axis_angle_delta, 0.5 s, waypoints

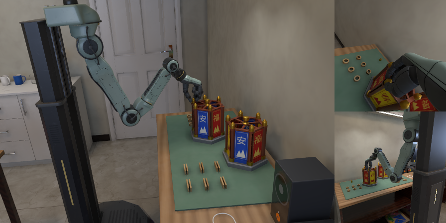R 575 176 231, 6 1 -100, 93 36 6, 11, tips 20 41 147, 31 70 149, 8 72 149, -13 52 67. Base. Camera 394 -1309 774, 2 93 -38, 100 -5 -7

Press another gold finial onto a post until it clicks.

position: -0.1 -0.1 -1.0; rotation: -0.24 0.97 -0.09 0.2; gripper: 0.0; thumb: 0.2 3.1 -1.3; index: -0.3 -1.4 -0.5; middle: -0.1 -1.8 -0.9; ring: 0.0 0.0 0.0
base: 0.0 0.0 0.0
